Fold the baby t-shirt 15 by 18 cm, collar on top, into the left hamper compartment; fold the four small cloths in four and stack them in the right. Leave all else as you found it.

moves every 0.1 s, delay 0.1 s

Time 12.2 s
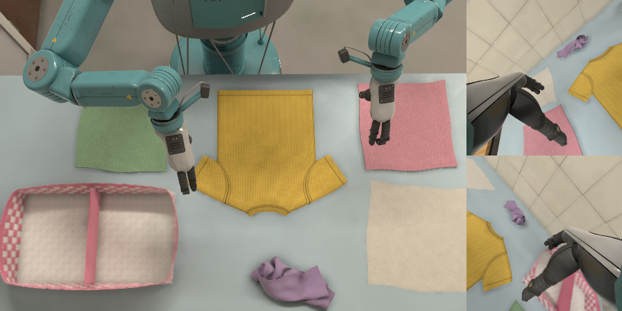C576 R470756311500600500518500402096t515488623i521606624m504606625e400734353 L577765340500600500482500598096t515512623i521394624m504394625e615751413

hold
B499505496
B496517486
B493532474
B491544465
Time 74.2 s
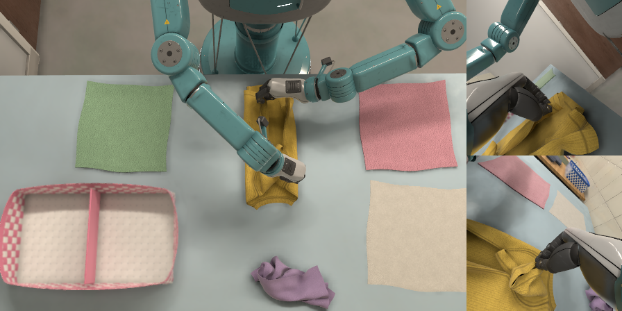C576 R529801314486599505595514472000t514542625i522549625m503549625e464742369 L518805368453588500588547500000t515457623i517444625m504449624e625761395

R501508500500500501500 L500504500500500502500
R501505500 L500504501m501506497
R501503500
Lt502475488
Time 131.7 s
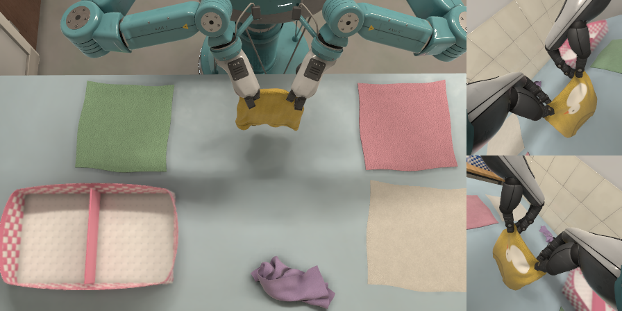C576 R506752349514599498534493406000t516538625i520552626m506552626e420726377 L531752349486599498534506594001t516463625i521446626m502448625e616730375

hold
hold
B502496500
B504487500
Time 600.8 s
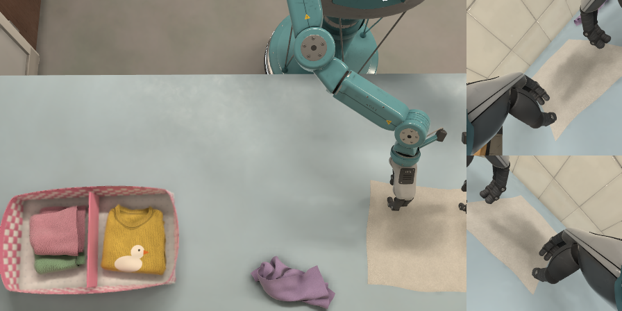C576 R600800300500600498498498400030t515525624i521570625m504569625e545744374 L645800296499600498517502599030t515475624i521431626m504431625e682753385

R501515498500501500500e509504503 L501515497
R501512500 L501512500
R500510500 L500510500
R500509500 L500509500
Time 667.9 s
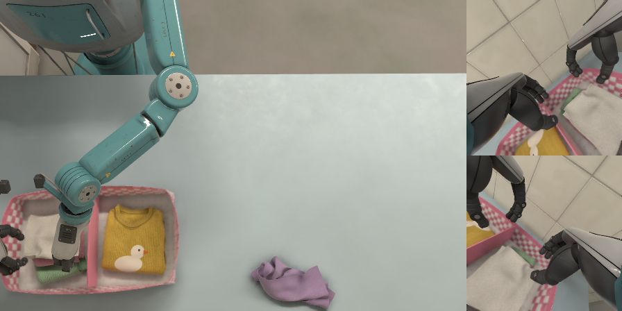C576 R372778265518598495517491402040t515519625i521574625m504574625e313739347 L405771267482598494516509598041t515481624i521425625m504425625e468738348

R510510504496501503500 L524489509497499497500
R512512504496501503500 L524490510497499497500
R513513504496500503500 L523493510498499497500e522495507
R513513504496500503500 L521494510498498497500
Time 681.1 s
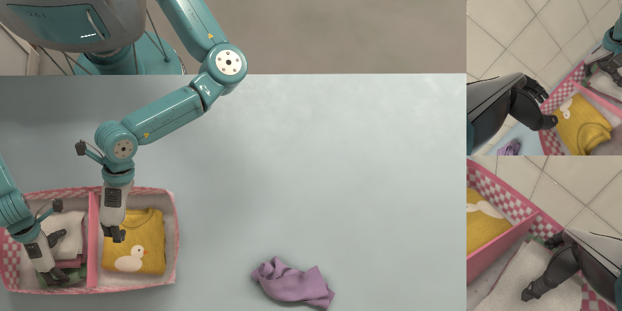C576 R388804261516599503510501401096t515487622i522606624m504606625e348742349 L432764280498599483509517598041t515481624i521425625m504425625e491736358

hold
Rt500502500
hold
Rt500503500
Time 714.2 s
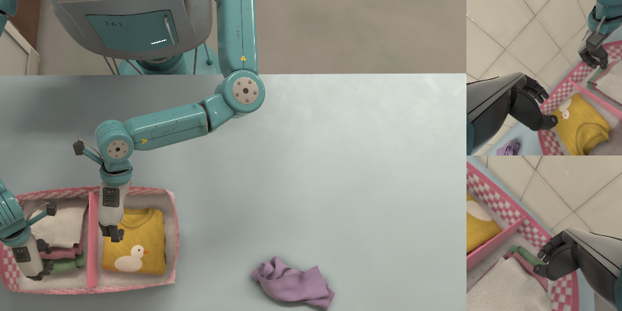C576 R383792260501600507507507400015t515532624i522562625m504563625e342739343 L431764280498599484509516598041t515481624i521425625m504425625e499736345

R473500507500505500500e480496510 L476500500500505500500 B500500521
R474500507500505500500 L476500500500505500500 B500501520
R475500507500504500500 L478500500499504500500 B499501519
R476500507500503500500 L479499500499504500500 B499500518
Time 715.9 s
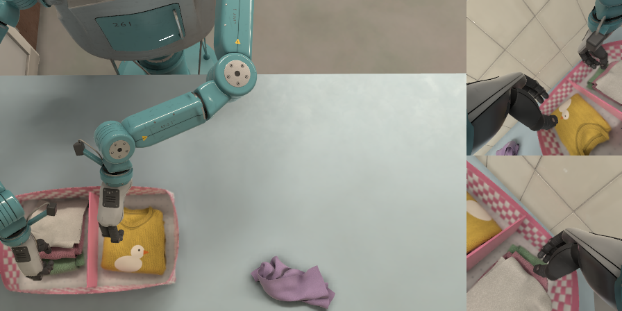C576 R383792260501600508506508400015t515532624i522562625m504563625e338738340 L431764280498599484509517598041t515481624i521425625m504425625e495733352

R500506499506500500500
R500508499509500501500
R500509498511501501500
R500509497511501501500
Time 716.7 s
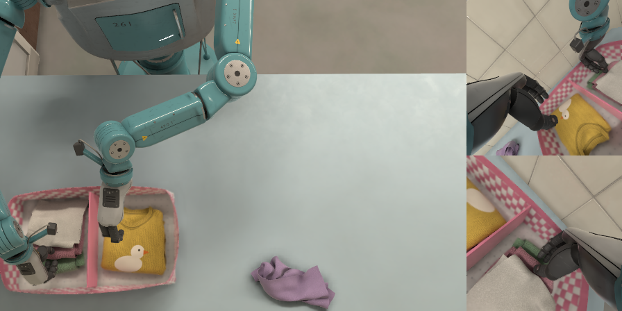C576 R383798260500595533505533406015t515532624i522562625m504563625e351738334 L431764280498599484509517598041t515481624i521425625m504425625e495733352

R500502500
R500501500
hold
hold
hold
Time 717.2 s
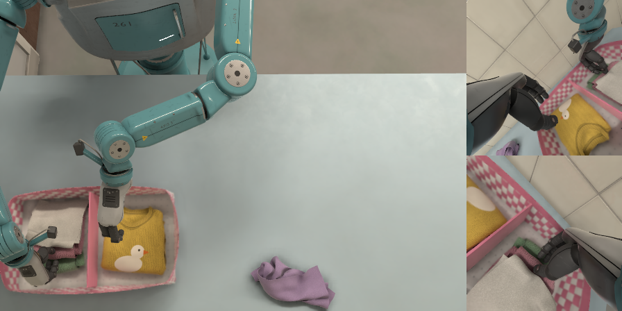C576 R383799260500594535505535407015t515532624i522562625m504563625e355738332 L431764280498599484509517598041t515481624i521425625m504425625e495733352

hold
R499500500
R498500499
hold
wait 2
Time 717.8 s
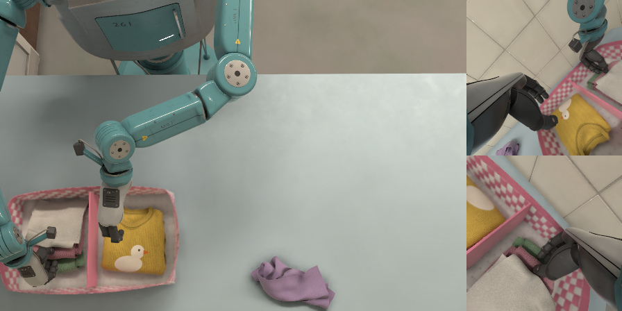C576 R382799259500594535505535407015t515532624i522562625m504563625e355738332 L431764280498599484509517598041t515481624i521425625m504425625e495733352

hold
R500501500
R500503500501500500500
R501504501
R501504501
R500505500
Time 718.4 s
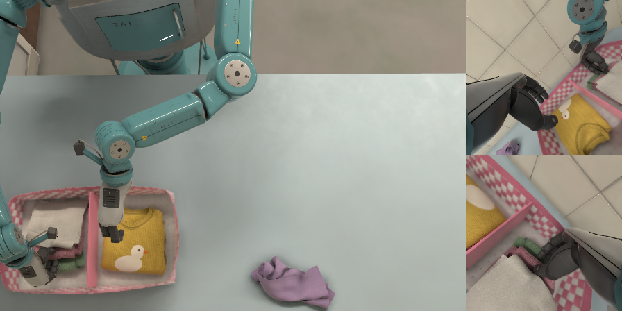C576 R383800260500593536505536407015t515532624i522562625m504563625e355738332 L431764280498599484509517598041t515481624i521425625m504425625e495733352

R500506500
R501506500
R501505500
R500505500
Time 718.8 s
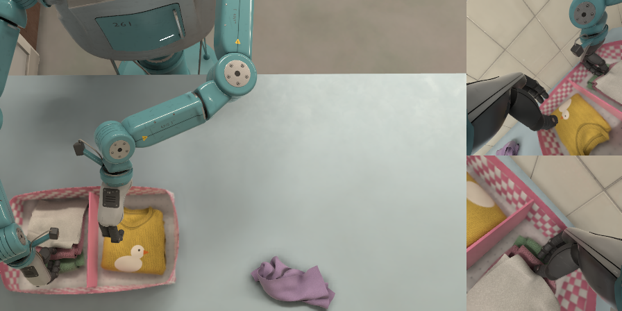C576 R383802260500593536505536407016t515531624i522562625m504563625e356740332 L431764280498599484509517598041t515481624i521425625m504425625e495733352

R500504500500501501500
R500504500
R500503500500500500500
hold
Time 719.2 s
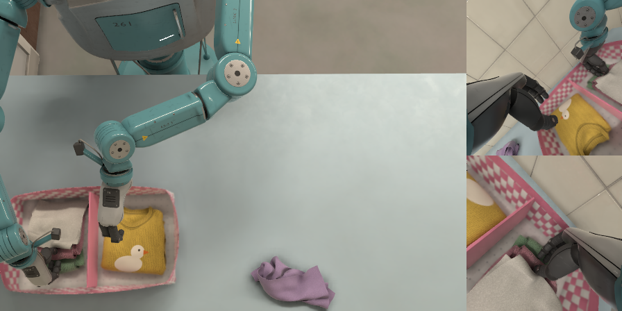C576 R383803260500593536504536407016t515531624i522562625m504562625e357740332 L431764280498599484509517598041t515481624i521425625m504425625e495733352

Ri499501500
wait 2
Ri500501501
hold
Rt500505500i500496500m500495500
R500502498i500494500
R500503497t500506500i500494500m500495500
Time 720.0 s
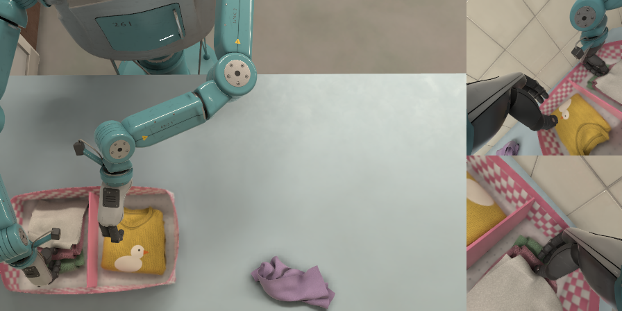C576 R383803259500593536504536407012t515532625i521559626m504559625e357740332 L431764280498599483509517598041t515481624i521425625m504425625e495733352

R500503496t500502499i500494500m500495500
R500502497i500493499m500495500
R500502498i500493499m500495500
R500502498i500494499m500495500
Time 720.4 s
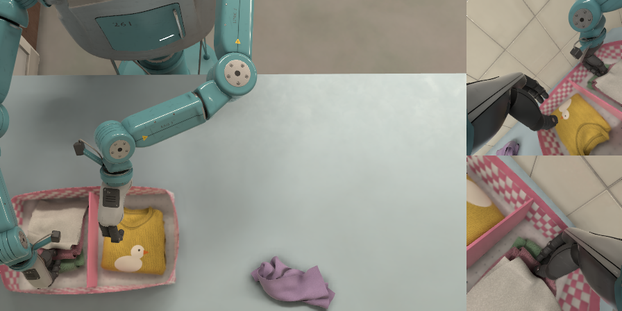C576 R383804258500593536504536407008t514530625i521553626m504554626e360740331 L431764280498599484509517598041t515481624i521425625m504425625e495733352

Ri500495499m500494500
Ri500495499m500494500
Rt501509498m500497498
Rt503521494i499490496m501494496
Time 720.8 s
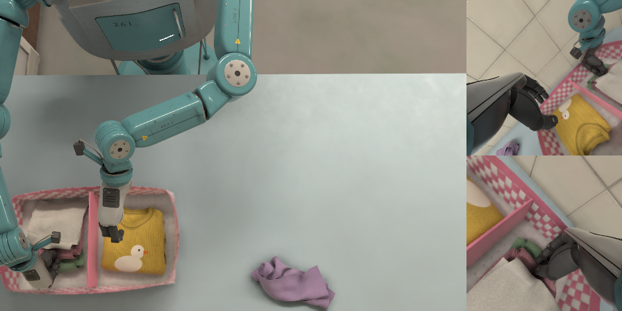C576 R383804258500593536504536407003t514531625i521548625m504549626e360740331 L431764280498599484509517598041t515481624i521425625m504425625e495733352

Rt504531488i498483492m501491494
Rt504529487i498483491m501490495
Rt505526488i497482490
hold
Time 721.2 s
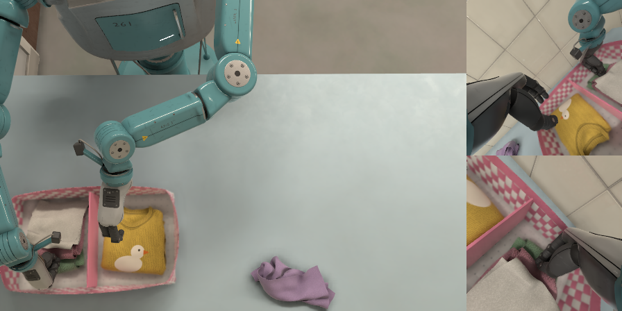C576 R383804258500593536504536407000t513542622i521546624m503545623e360740331 L431764280498599484509517598041t515481624i521425625m504425625e495733352

Rm502492496
Rt506525488i497482490
R500499501m502491495
R500496501499500500500
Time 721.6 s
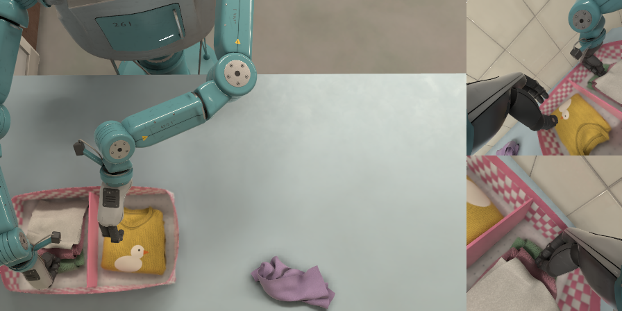C576 R383804258500593536504536407000t513543622i521546624m505546625e360740331 L431764280498599484509517598041t515481624i521425625m504425625e495733352

R500492501498500500500
R500490501497500500500
R500490501496500500500
R500491501495500500500
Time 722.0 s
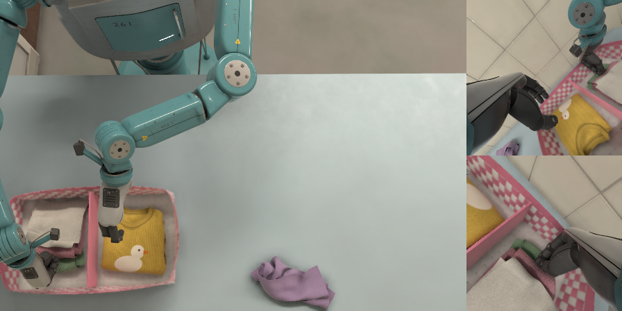C576 R383800258500595532504532405000t513544622i521546624m503546624e355739333 L431764280498599484509517598041t515481624i521425625m504425625e495733352

R500494501495500499500
hold
R500499500
hold
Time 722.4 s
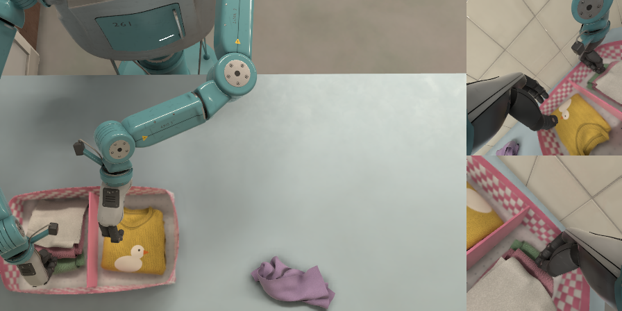C576 R383799258500596528504528404000t513544622i521546624m503546624e351739334 L431764280498599484509517598041t515481624i521425625m504425625e495733352

Ri498485491m502495495
hold
Rt506522489i498486492
R500500500499500500500t504511495i500493496m500500499
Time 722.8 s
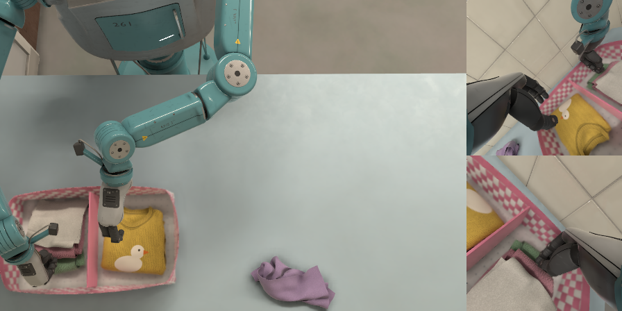C576 R383799258501596528505528404000t513545622i521549625m504548624e351739334 L431764280498599484509517598041t515481624i521425625m504425625e495733352

R500500500498500500500t502491501i501509501m499512502
R500499500497500500500t501477503i501518502m499518502
R500498500496499500500t500476503i501517502m499521503
R499498500495499500500t500484501i500515500m500513500
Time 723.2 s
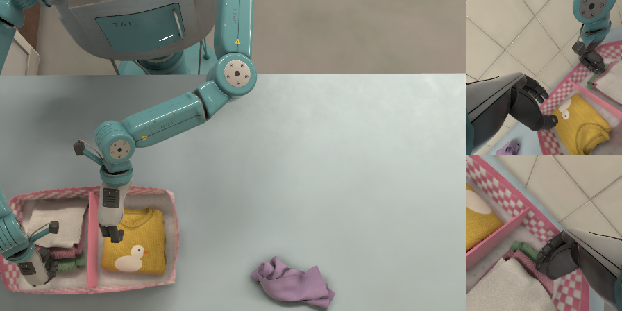C576 R383798258500597524505524403014t515532624i522561626m503562626e350739335 L431764280498599484509517598041t515481624i521425625m504425625e495733352

R499499500495500500500
R500499500495500499500t500499500i499504499e491498504
R500498499495500499500i499501500
R500498499496500500500t500501500
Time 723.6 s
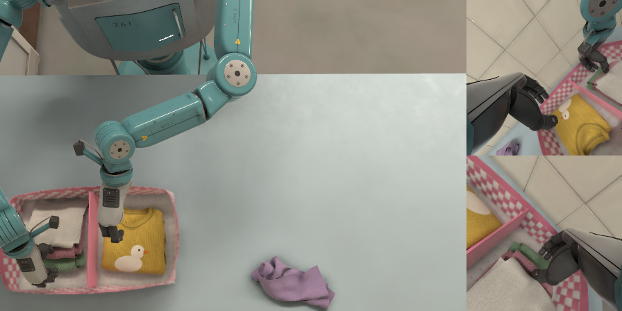C576 R383798258501599517505517402033t514522624i522571625m503571626e346739337 L431764280498599484509517598041t515481624i521425625m504425625e495733352

R500500500498500500500t501501501i499499500m501499500
hold
hold
hold
hold
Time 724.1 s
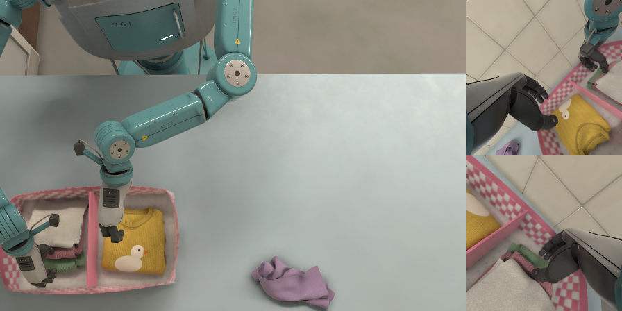C576 R383797257501599514505514401032t515523625i521570625m504570625e344739337 L431764280498599484509517598041t515481624i521425625m504425625e495733352

hold
R500501500
R500502500
R500504500
R500505500
R500505500
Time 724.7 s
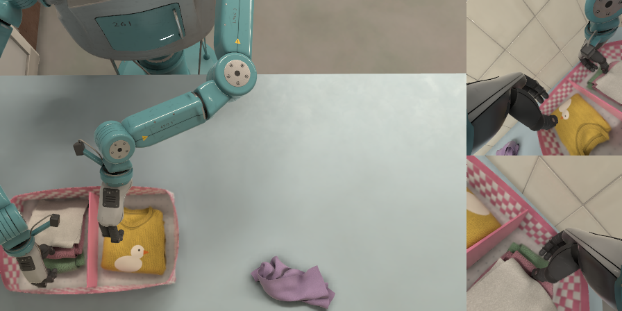C576 R383799257501599514505514401032t515523625i521570625m504570625e344740337 L431764280498599484509517598041t515481624i521425625m504425625e495733352

R500506500
R500506500
R500506501
R500506501t500500499
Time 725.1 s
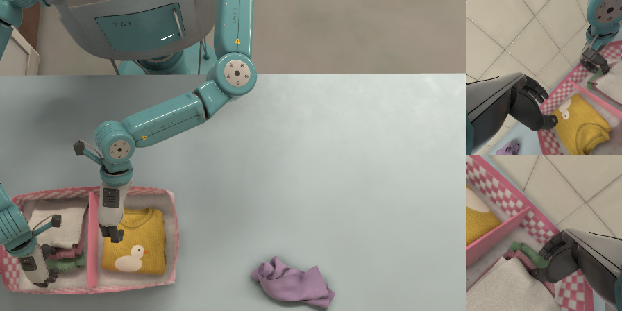C576 R383801257501599514505514401032t515523625i521570625m504570625e345741337 L431764280498599484509517598041t515481624i521425625m504425625e495733352

R500507500
R500506500
R500505500
R500505500
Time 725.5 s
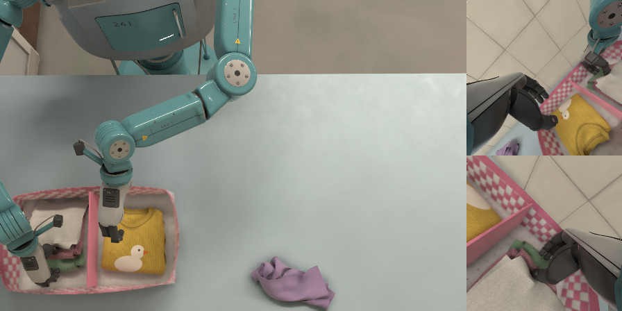C576 R383803257501599514505514401032t515523624i521570625m504570625e345742338 L431764280498599484509517598041t515481624i521425625m504425625e495733352

hold
R500503500t501501500
R500503500
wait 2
Rt501502501
R500503500499501500500
R500503500500501500500
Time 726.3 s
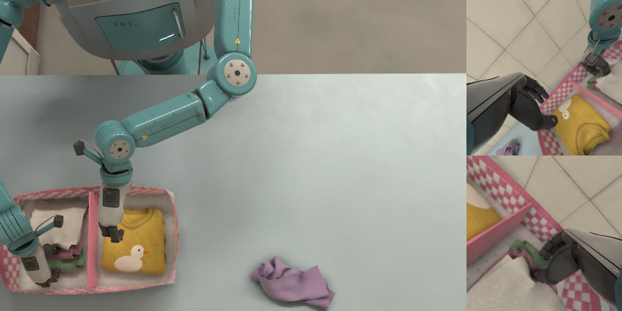C576 R383804257501599514505514401032t515523624i521570625m504570625e345742337 L431764280498599484509517598041t515481624i521425625m504425625e495733352

R500503500502500500500
R500504500504500500500
R500505499506500501500
R500505499506500501500
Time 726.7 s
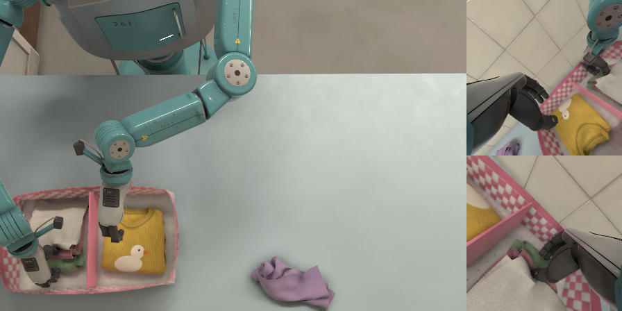C576 R383804257501598518505518402031t515524625i521570625m504570625e348742336 L431764280498599483509517598041t515481624i521425625m504425625e495733352

R500505500505500500500
R500505500504500500500t502501499
hold
Rm499501500
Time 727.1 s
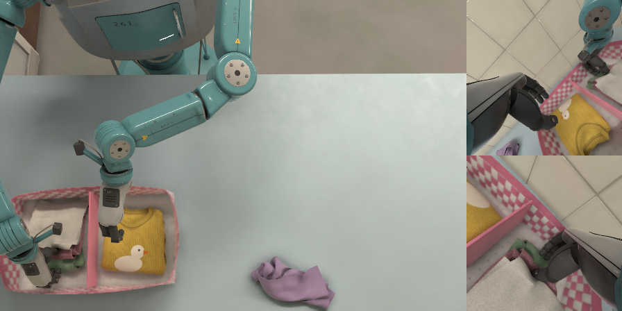C576 R383804257501597525505525403031t515524625i521570625m504570625e352741335 L431764280498599483509517598041t515481624i521425625m504425625e495733352

R500503501
Ri501500500
Rt502502500m500501500
R500504500t501504500i500495500m500496500
R500504499502500500500t500509500
R500504498t500504500i500494500m500496500
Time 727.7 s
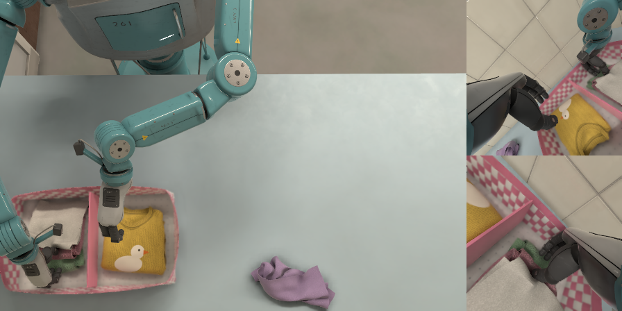C576 R383804257501596526505526404028t515524624i521567626m504567625e353741334 L431764280498599483509517598041t515481624i521425625m504425625e495733352

R500504497502500500500t500499500i500494500m500496500
R500504496502500500500m500496501
R500504496502500501500t501503499i500498499m500499500
R500504497t501512498i500495498
